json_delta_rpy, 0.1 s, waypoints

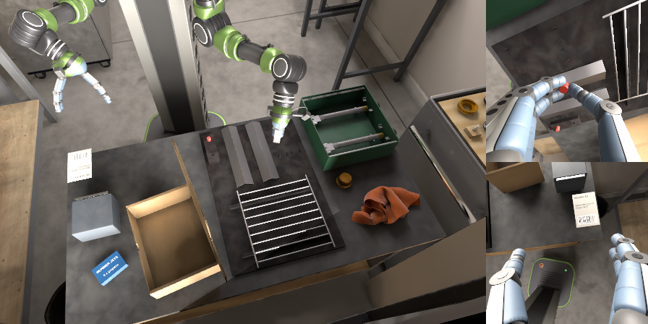R 373 -142 219, 48 13 -87, 26 -97 0, 126, tips 0 -75 146, 12 74 147, -12 74 147. L 409 470 134, 0 -1 -100, 99 -14 0, 2, tips 0 9 144, 12 -10 146, -12 -11 146. Base. Camera 1009 386 982, -50 -2 -86, -5 100 0

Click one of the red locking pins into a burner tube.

{"right": {"position": {"x": -0.8, "y": -0.5, "z": 0.2}, "rotation": {"roll": 0.0, "pitch": 0.4, "yaw": -0.1}}, "left": {"position": {"x": -4.5, "y": 46.7, "z": 11.8}, "rotation": {"roll": 0.5, "pitch": 0.3, "yaw": 0.1}, "grip": 0.00, "thumb": {"thumb_x": 0.0, "thumb_y": -9.4, "thumb_z": -4.5}, "index": {"index_x": 0.0, "index_y": 7.7, "index_z": -2.9}, "middle": {"middle_x": 0.0, "middle_y": 9.9, "middle_z": -3.9}}, "base": {"forward": -0.3, "left": 0.7, "turn_left": 0.0}}
